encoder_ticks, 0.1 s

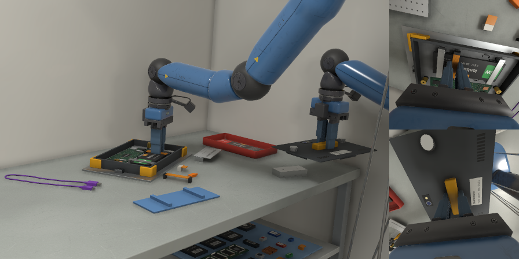R joints -46 18 94 0 -111 -79, 393 110 955, 0 0 -100, -81 -58 0, 21. L joints 42 31 62 0 -93 24, 479 571 898, 0 1 -100, -91 41 0, 13. Torso joints 768. Base. Camera -1106 594 1317, 97 -8 -22, -7 -100 6
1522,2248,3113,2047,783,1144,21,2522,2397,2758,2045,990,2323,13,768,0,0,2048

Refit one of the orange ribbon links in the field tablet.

1522,2254,3105,2047,782,1145,0,2522,2403,2724,2046,1015,2321,0,767,0,0,2048
